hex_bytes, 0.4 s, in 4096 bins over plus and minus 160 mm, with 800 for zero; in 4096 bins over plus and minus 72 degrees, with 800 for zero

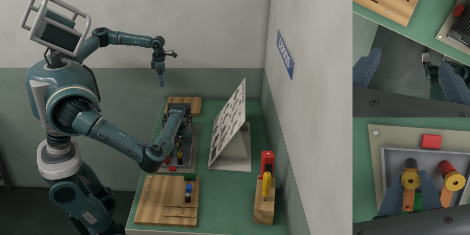R -26 941 1266, 0 100 1, -98 0 -19, 24. L -116 780 1699, 0 100 0, 11 0 -99, 84. Base. Camera 995, -2 51 86, 100 4 0

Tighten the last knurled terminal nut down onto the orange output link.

800800800800801806A4D8008008008008008003BC800800800
